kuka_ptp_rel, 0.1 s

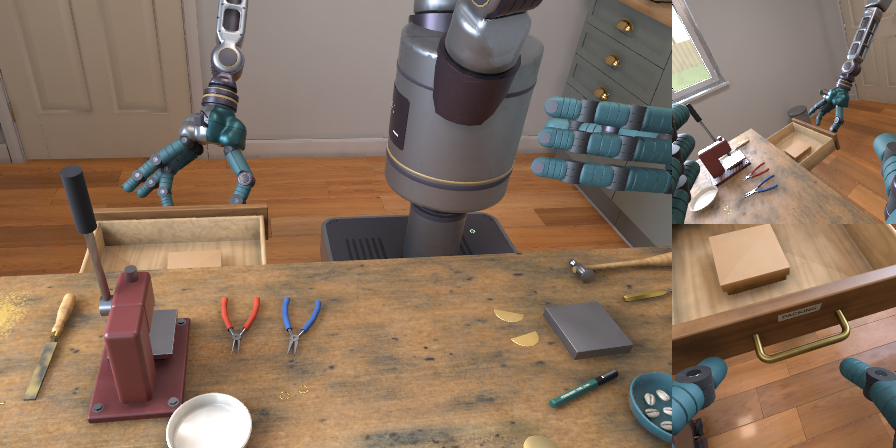R joints 9 73 22 102 -7 -4 18, 669 218 665, 20 64 -74, 95 -31 0, 130, tips 0 -81 232, 37 164 207, 0 77 234, -37 164 206. L joints 108 32 0 93 48 115 -89, 123 681 1078, 86 -51 -7, -50 -79 -34, 202, tips 0 120 232, 37 -117 234, 0 -117 234, -37 -117 234. Torso joints 33. Camera 559 1355 1425, -15 -80 -58, -99 14 6

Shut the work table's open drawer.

R: PTP_REL {A1 -1.36, A2 0.46, A3 -0.25, A4 -0.67, A5 0.62, A6 -0.23, A7 0.43}
R: GRIP(130.3)
